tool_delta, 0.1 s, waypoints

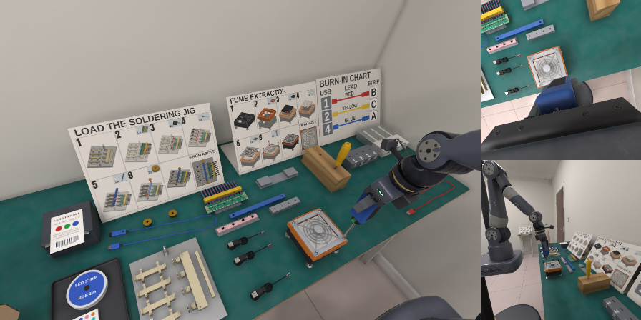R 353 465 361, -12 97 22, 89 1 46, 42. Base. Camera 701, 6 69 73, 100 -8 0

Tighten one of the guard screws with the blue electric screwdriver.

R498501506499500501490 B500499500
